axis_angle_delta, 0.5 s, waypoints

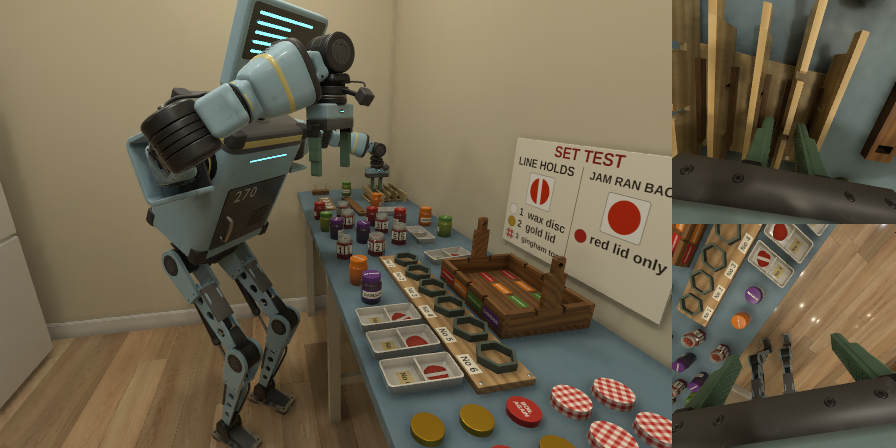R 489 -192 342, 0 0 -100, 0 -100 0, 110. L 185 813 43, 0 0 -100, -77 -64 0, 26. Base. Camera 844 -827 460, -45 83 -32, 88 48 -1

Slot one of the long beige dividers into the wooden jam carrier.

right position: 0.0 0.0 0.0
left position: 0.0 0.0 0.0; gripper: 0.0
base: 0.0 0.0 0.0
